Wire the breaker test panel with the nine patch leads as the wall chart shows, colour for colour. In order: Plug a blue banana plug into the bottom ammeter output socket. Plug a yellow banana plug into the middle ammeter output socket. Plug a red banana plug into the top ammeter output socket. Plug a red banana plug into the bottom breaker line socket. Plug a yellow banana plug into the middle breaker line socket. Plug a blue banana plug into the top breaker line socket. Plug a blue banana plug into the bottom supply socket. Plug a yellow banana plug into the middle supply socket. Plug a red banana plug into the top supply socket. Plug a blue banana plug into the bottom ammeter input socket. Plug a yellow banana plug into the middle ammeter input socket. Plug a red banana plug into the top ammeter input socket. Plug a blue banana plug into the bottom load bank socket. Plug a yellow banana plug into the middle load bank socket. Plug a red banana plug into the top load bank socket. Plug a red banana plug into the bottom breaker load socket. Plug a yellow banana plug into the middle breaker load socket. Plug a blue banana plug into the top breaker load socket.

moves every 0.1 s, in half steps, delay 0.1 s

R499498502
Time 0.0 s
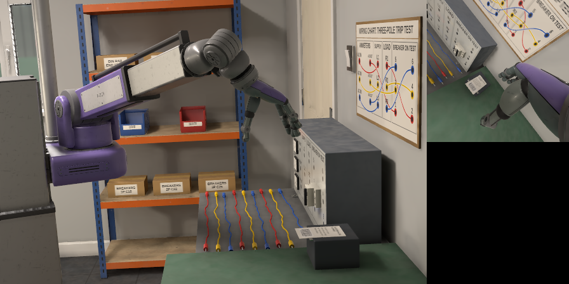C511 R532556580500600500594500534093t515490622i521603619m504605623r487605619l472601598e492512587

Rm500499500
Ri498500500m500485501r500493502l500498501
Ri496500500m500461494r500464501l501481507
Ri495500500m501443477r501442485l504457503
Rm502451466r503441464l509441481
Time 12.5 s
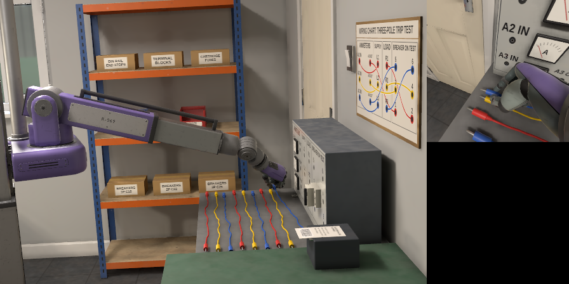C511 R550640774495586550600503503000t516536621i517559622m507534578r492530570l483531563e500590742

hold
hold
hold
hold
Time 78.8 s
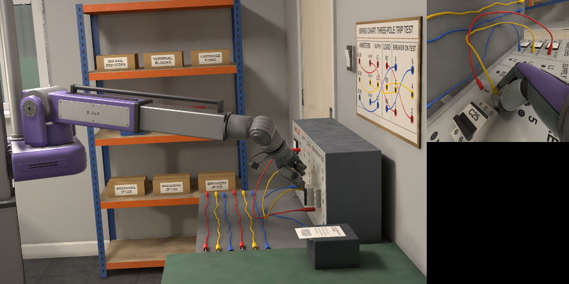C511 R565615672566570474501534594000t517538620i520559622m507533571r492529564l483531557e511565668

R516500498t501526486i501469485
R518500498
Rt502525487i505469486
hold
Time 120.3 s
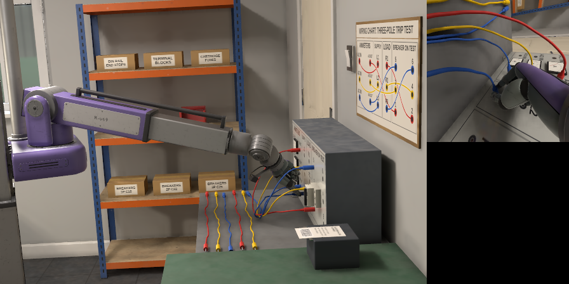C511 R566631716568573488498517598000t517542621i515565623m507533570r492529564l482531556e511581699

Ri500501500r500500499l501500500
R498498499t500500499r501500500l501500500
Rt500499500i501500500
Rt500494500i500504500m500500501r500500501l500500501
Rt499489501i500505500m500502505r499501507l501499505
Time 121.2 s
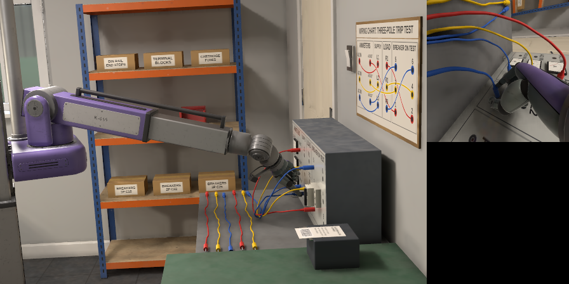C511 R565630715568573488498518598009t516529622i516571623m507534581r492529573l482531564e510581699

R465462499500506500500t499499500i499497500m500501503r499502505l500501506
R444452494501516498500m500501503l500501505
R423448490503526499500i500498500
R406450486504534498500
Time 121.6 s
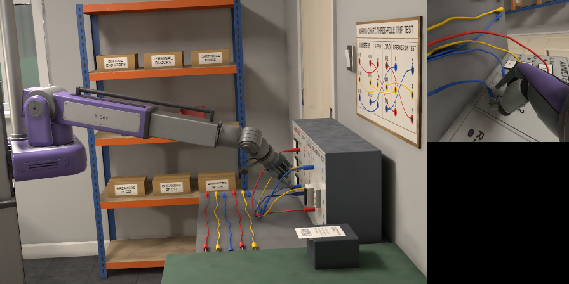C511 R555621714566572482509517598009t515528622i515568623m506536586r491531578l482532570e497573700

R401454483502540497500t500503500i500497499
R400454477502544497500t501506499i501492499m500500499r500500498
R405460466504548498500t500500501i500499500m500500501r500500499
R416470449504552498500t500503499i500501500m500500501
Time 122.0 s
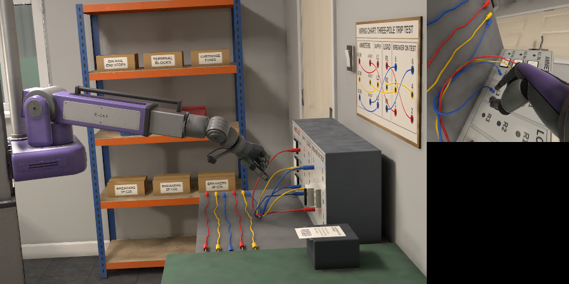C511 R534612709560572464538514591003t515531622i516563622m506536586r491531578l482532570e472566705

R432486429502554497500t501514495i502488497m500499497r501499496l501500498
R452500413502554497500t500499500i500501500m500501500r500500499l500501501
R472514400502552497500i499504501m500501501
R491524394502548497500t499492503r500500501
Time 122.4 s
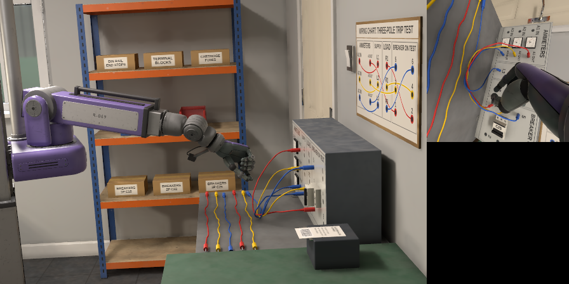C511 R523612691544572447570510571001t515533621i516563622m506537586r491531578l482532569e459566702

R502530391501546498500
R506534389501546498500
R507534392501544498500
R509538396501542498500
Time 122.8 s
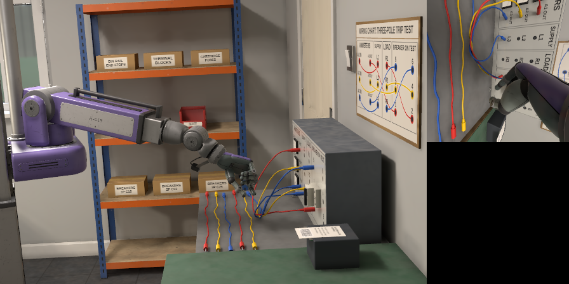C511 R523618668527573437589507546006t515530622i515565623m506537587r491531578l482532570e463572692

R508542400501542498500
R508548405501542498500
R507552413501538498500
R505556420501536498500
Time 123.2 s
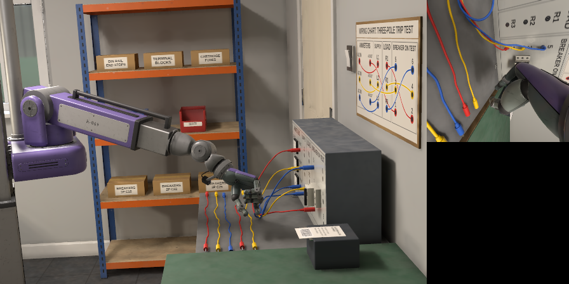C511 R523628649509574433598505519006t515530622i515565623m506537587r491531578l482532570e470580683

R504550436501532498500
R503540456501524498500
R503524473498514499500
R502512487
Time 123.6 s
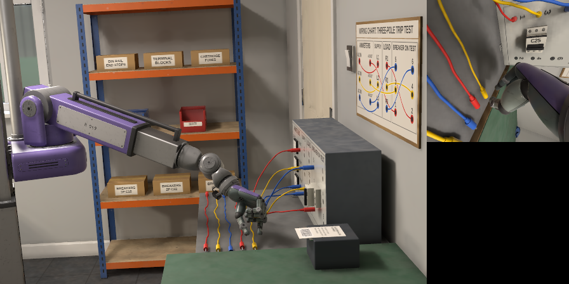C511 R524636639499575433600504502006t515530622i515565623m506537587r491531578l482532570e475588678

hold
hold
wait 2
R500516500
R499530502500498500500t500502500i500498500
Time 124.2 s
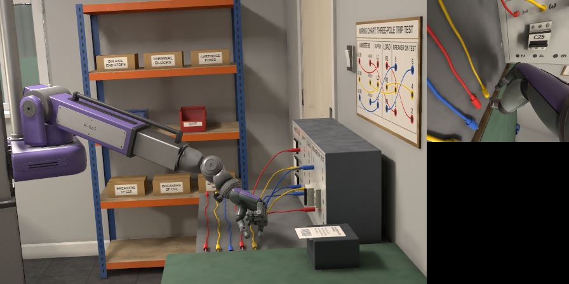C511 R524637638498574433600504502006t515530622i515565623m506537587r491531578l482532570e475589678

R499534502t500505499i500497500m500499499r500500499
R497526501t501510497i501492498m500498496r500499496l501499497
R497514501t500502500i500499500m500499500r500500499l501500500
Rt500497501m500501501l500500501
